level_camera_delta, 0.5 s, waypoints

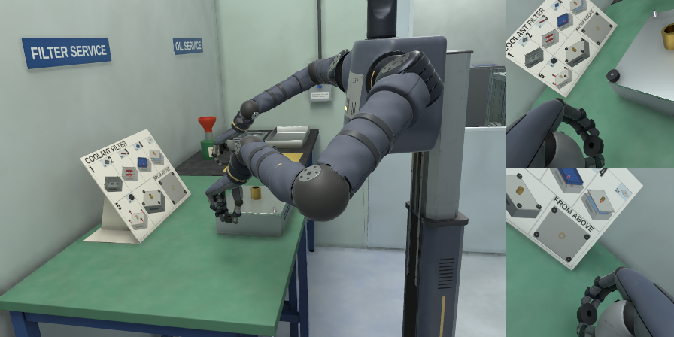R -130 424 1542, 0 100 0, -98 0 21, 22, tips 14 28 124, 24 64 125, 6 65 125, -10 43 56, -22 42 51. L -89 432 1029, -1 100 0, 76 0 -65, 22, tips 16 -27 124, 24 -63 125, 7 -64 125, -10 -43 56, -22 -42 51. Base. Camera 1396, -2 28 96, 100 6 0

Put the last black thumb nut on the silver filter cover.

R538494387500461500485t502512497i499496499m500493498r500499500l501500500 L580490570500515499485t502480494i497511496m499510496r500500500l500500500 B500500500
